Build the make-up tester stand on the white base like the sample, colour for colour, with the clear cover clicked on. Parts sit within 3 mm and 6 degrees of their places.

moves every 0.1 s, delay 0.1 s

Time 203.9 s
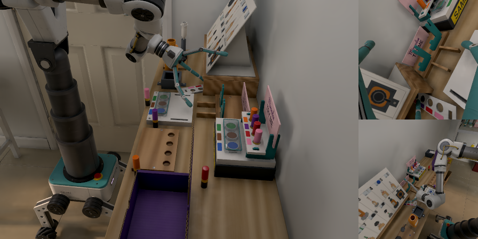C538 R531640486583543465456590506175t500376683i607562682m392562682e478551439

R515502508495498495500e498521503
R510501505497499497500e498517499
Re499510498
hold
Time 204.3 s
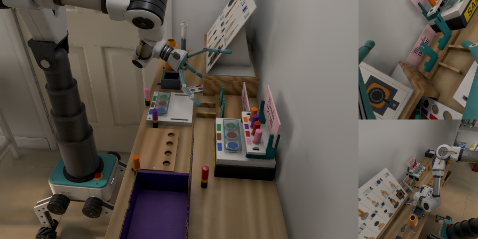C538 R537640488586536464461592500175t500376683i607562682m392562682e478557443

hold
hold
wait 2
R500500501500501500500
R501501500501502501500
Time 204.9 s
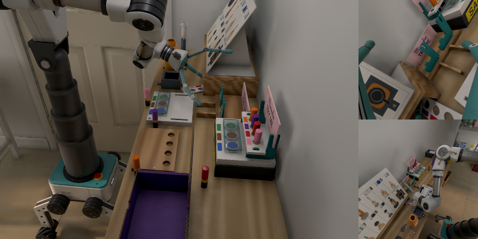C538 R537640488586536464461592500175t500376683i607562682m392562682e478558443

R502502501502505502500
R502503501503506502500
R501505501503507502500
R499507501503506502500
